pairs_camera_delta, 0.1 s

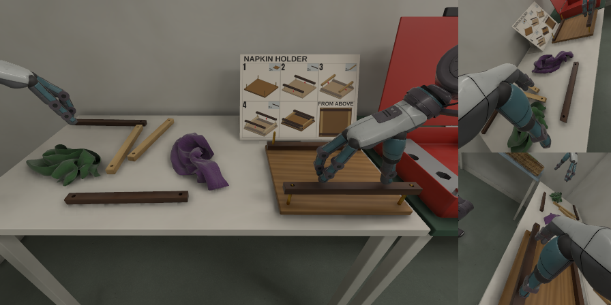R 279 51 486, 0 81 59, -100 -6 8, 116, tips 21 -10 153, 30 126 155, 6 126 155. L -418 -53 464, 1 82 58, -71 41 -57, 119, tips 22 14 152, 30 -130 154, 6 -130 154. Base. Head 0 35. Camera 431, 0 -81 -58

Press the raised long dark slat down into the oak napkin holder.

R: position x=+0 y=+9 z=+6 rotation rx=-0.5 ry=-1.2 rz=-1.5 grip=-1 thumb thumb_x=+0 thumb_y=+1 thumb_z=+0 index index_x=+0 index_y=-1 index_z=+0 middle middle_x=+0 middle_y=-1 middle_z=+0 | L: position x=+0 y=+0 z=+0 | base forward=+0 left=+0 turn_left=+0.0 | head pan=+0.1 tilt=+0.0
